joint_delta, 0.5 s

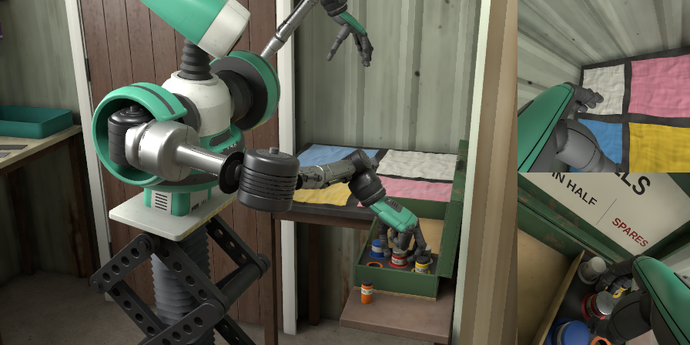R joints 92 11 -102 97 -136 77 -85, 484 91 849, 0 0 -100, 100 4 0, 34, tips 15 23 125, 24 71 125, 6 73 125, -11 43 56, -22 42 51. L joints -66 61 124 106 85 -115 20, 191 590 1172, -15 -13 -98, -76 -62 20, 96, tips 15 12 123, 21 -106 124, 4 -106 125, -13 -107 122, -28 -104 102. Torso joints 237. Base. Camera 770 -1115 1487, -43 83 -34, 89 45 -3

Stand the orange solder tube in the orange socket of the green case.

R511504509507512508494501t500499500i500501500m500499500r500498504l501500501
